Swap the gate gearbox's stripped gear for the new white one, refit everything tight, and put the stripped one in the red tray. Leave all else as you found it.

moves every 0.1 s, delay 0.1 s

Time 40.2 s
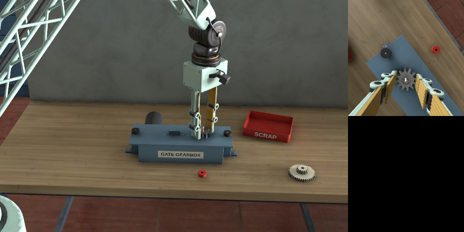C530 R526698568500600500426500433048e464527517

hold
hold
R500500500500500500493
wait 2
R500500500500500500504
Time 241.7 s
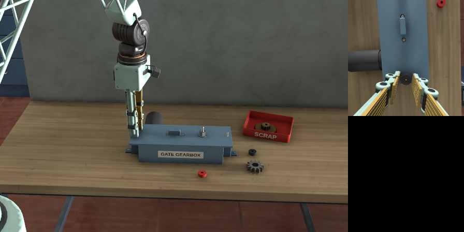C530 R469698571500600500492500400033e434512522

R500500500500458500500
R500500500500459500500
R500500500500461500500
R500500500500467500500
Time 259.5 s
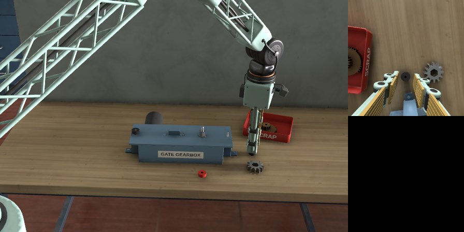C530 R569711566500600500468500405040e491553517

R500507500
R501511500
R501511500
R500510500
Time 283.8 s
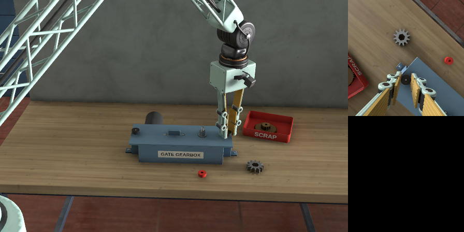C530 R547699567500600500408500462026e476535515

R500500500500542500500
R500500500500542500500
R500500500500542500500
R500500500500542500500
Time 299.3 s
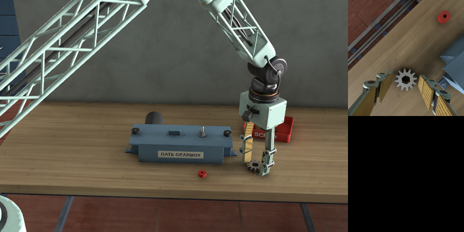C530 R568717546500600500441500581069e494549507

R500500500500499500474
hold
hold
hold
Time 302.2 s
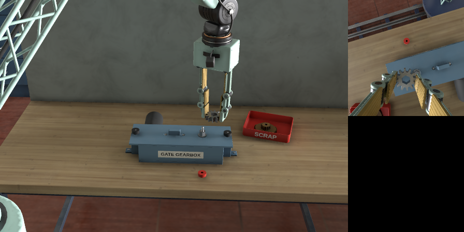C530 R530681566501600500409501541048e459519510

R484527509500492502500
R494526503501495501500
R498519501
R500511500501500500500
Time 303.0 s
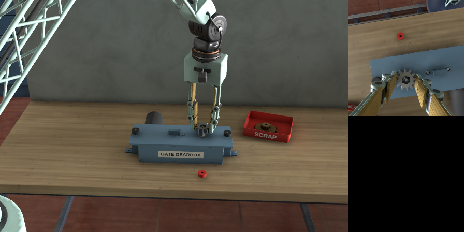C530 R526694568500600500406500533048e463525515

hold
R499501500
R499502500
R500503500
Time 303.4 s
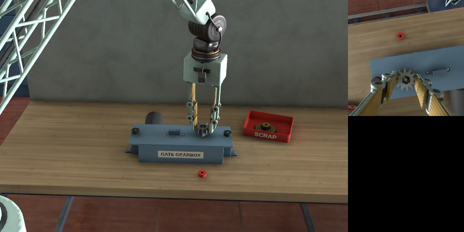C530 R525694568500600500406500533048e463525515

R500502500
R500501500
hold
hold
R500503500
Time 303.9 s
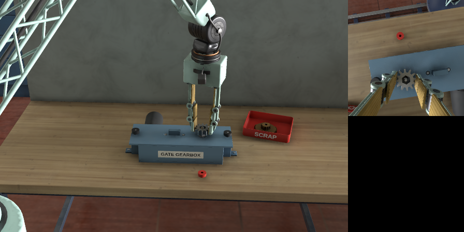C530 R526695568500600500406500533048e463525516

R500507500
R500509500
R500507500
R500504500
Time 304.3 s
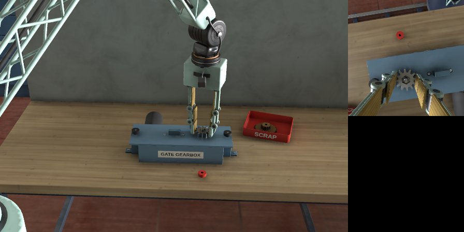C530 R526698568500600500406500533048e464527517

hold
hold
R500502500500500500520
hold
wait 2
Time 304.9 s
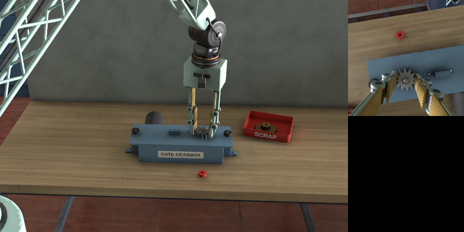C530 R526699568500600500406500533064e464527517

hold
hold
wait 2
R500494500
R500486500
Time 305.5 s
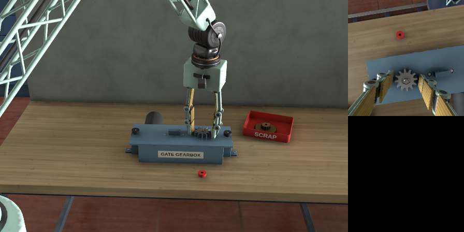C530 R526699568500600500406500533068e464527517

R500474499
R500467498500499500472
R500470491500496500500
R499479482500492500500
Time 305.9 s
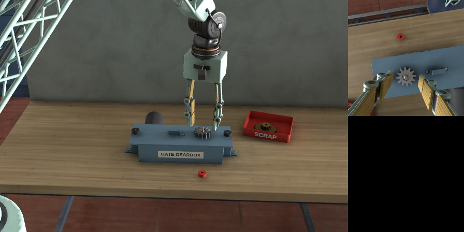C530 R525686567500600500405500531058e459520512

R499492467500488501500
R498502455500485501500
R498514450499483500500
R498524452499483500500
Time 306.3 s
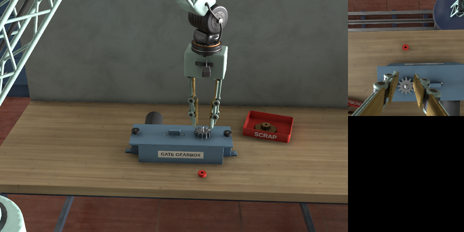C530 R525686550500600501401500511040e459515502

R498534459499484500500
R499541467499484500500
R498543481498486500500
R499540492498489500500
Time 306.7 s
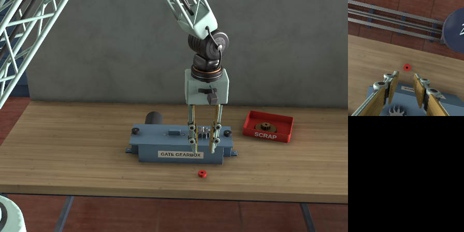C530 R524702536500600501401500488040e467520500

R500530499
R500519499
R500508499
R500503500
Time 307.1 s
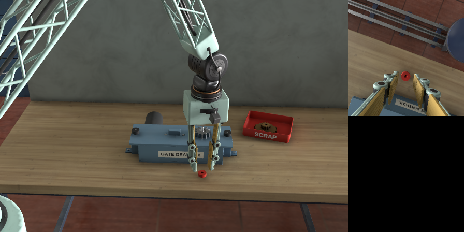C530 R524711536500600500401500483040e473526503

hold
hold
R500503500
R500506500500499500500
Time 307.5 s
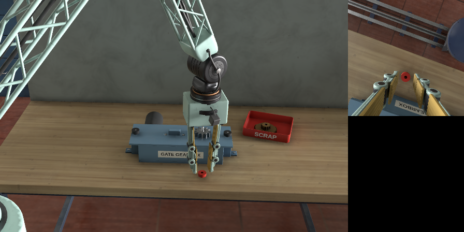C530 R524711536500600500401500483040e473526504

R500510501
R500512501
R500511500
R500508499
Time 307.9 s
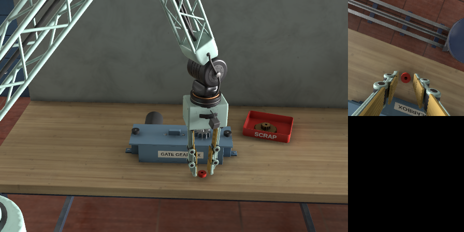C530 R524716536500600500402500482040e475529505

hold
R500501500
hold
R500500500500500500483
hold
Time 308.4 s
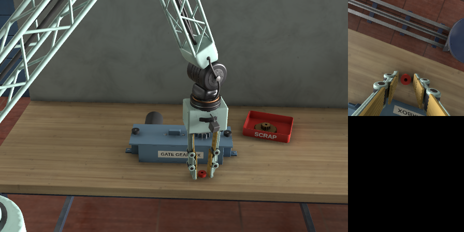C530 R524717536500600500402500482040e476529506

hold
hold
hold
hold
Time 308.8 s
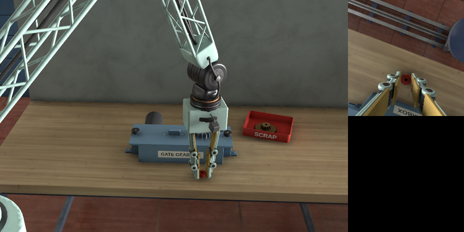C530 R524717536500600500402500482025e476529505

hold
R500500500500500500496
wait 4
R500495500
R500488501500499500500
R500477502500496500500
R500468505500493500500
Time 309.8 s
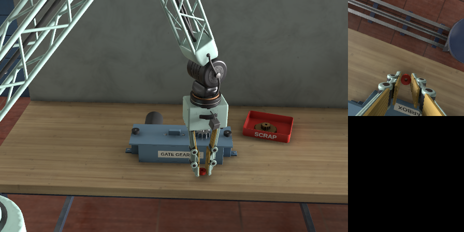C530 R524712536500600500402500480025e473526504

R501459511500489500500
R501455520500486501500
R502457530499484501500
R502462538499484501500
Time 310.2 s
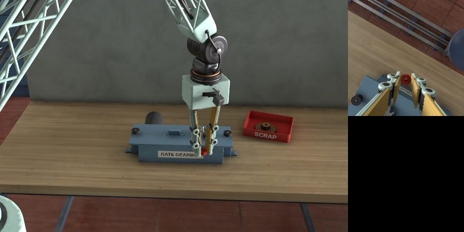C530 R525692546500600500409500459025e463518502

R502471544500485500500
R502480547501485500500
R502492544501487500500
R502502537501490500500
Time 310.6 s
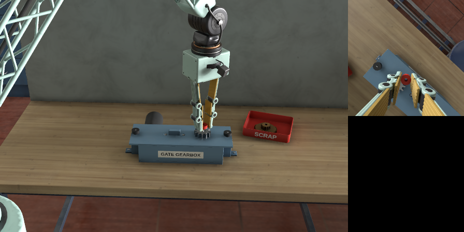C530 R525685562500600499418499443025e459519509

R501510523501494500500
R501512510
R500509502
hold
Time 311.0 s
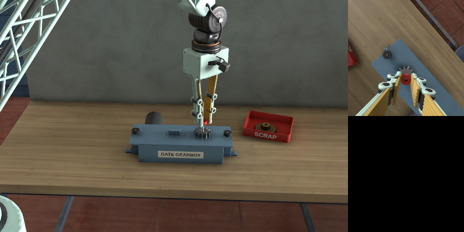C530 R526689568500600499421499439025e460522514

R500500500501500500500
R500500500
hold
R500500500500499500500
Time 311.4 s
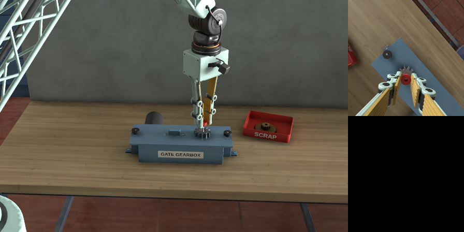C530 R526689568500600500421500439025e460522514

R501500500500490500500
R500500500500481500500
R500500500500477500500
R500500500500478500500
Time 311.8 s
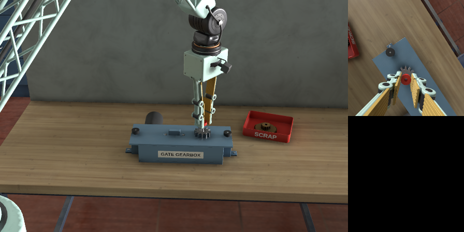C530 R526689568500600500437500422025e460522514

R500500500500486500500
hold
hold
R500502500
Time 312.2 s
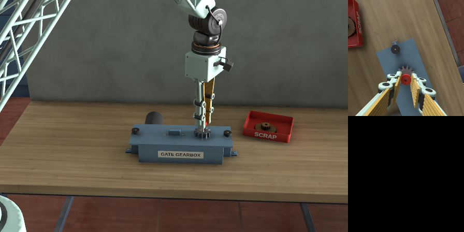C530 R526689568500600500447500415025e460522514

R501505500
R501508500
R500509500
R500508500
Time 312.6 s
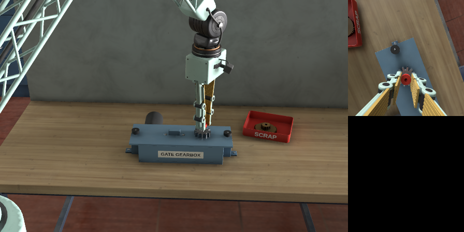C530 R526692568500600500447500415025e462524514

R500507500
hold
hold
R500502500500510500490
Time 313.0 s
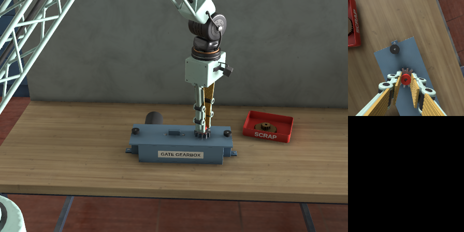C530 R526693568500600500446500416025e462524515

R500502500500520500500
R500502500500531500500
R500502500500538500500
R500502500500541500500
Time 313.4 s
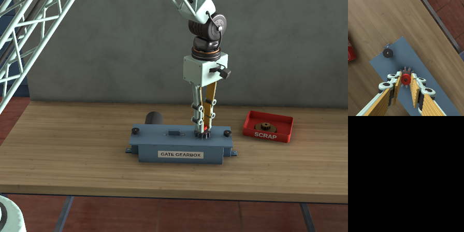C530 R526693568500600500418500443024e462524515

R500502500500542500500
R500502500500542500500
R501502500500542500500
R501502500500542500500
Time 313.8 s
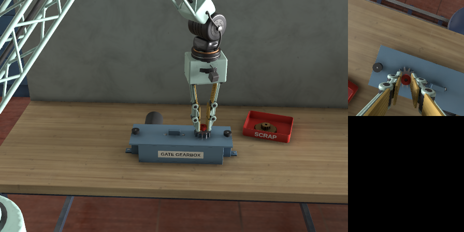C530 R526693568500600500400500500024e462524515

R501502500500543500500
R501501500500543500500
R501501500500542500500
R501501500500542500500
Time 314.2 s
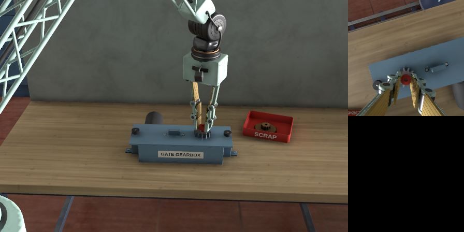C530 R526693568500600500418500558024e462524515

R501501500500542500500
R501501500500542500500
R501501500500542500500
R501501500500542500500
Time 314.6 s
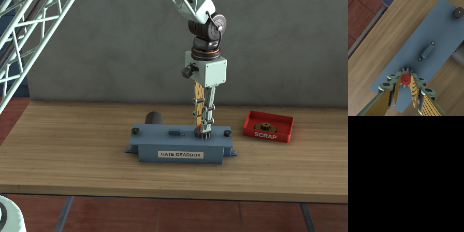C530 R525693568500600500466500594024e462524515

R501501500500542500500
R501501500500542500500
R501501500500542500500
R501501500500542500500
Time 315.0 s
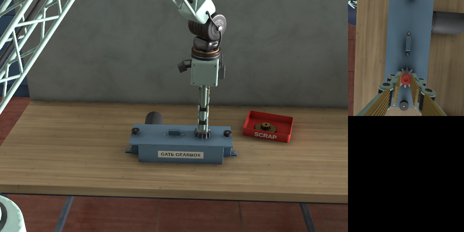C530 R525693568500600500526500597024e462524515

R501501500500543499500
R501501499500542499500
R501501499500542500500
R501501499500542500500
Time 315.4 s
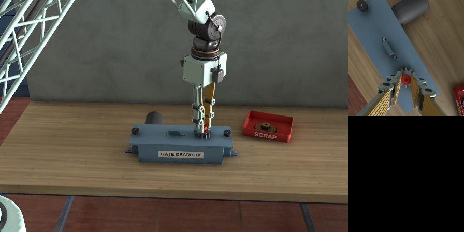C530 R526693568500600500577500564024e462524515

R501501499500542500500
R501501499500542500500
R500501499500542500500
R500501499500542499500
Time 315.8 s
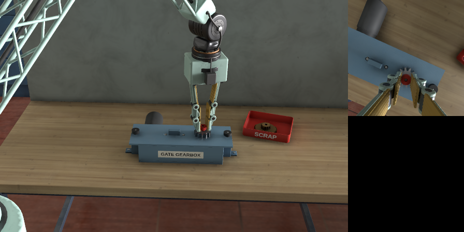C530 R526693568500600500600500509024e462524515

R500501499500542500500
R500501499500542500500
R500501499500538500500
R500501499500531500510
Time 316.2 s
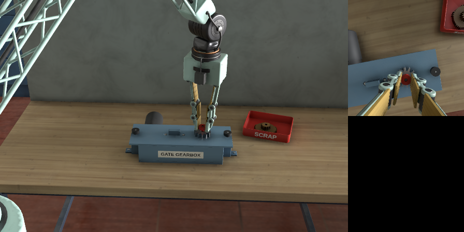C530 R526693568500600500587500452024e462524515

R500501499500519500509
R500501499500508500500
R500500500
hold
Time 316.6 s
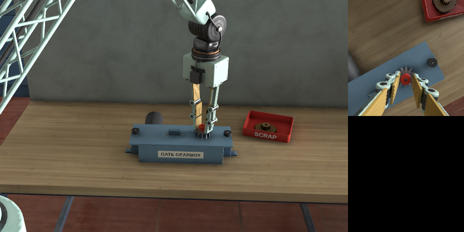C530 R526693568500600500578500437033e462524515

hold
hold
R500500500500490500500
R500500500500480500500
R500500500500469500500
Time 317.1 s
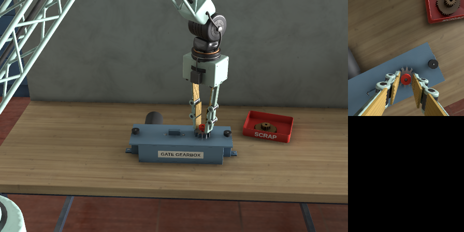C530 R526693568500600500588500453033e462524515

R500500500500462500500
R500500500500458500500
R500500500500457500500
R500500500500457500500
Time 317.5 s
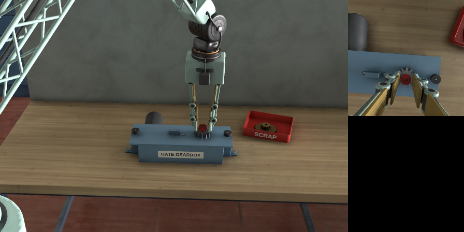C530 R526693568500600500600500505033e462524515

R500500500500457500500
R500500500500458500500
R500500500500458500500
R500500500500457500500
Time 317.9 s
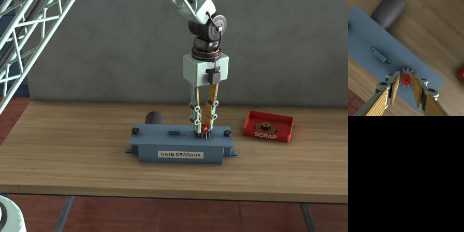C530 R526693568500600500573500568033e462524515

R500500500500457500500
R500500500500458500500
R500500500500458500500
R500500500500457500500
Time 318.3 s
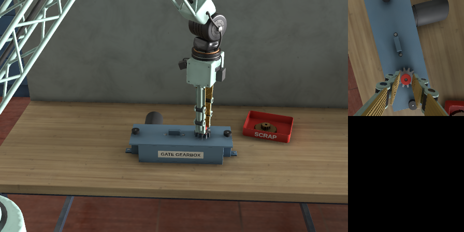C530 R526693568500600500519500598033e462524515

R500500500500457500500
R500500500500458500500
R500500500500458500500
R500500500500458500500
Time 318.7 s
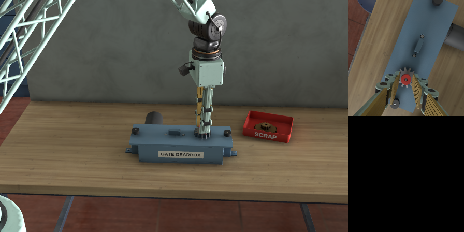C530 R526693568500600500465500594033e462524515

R500500500500457500500
R500500500500457500500
R500500500500458500500
R500500500500458500500
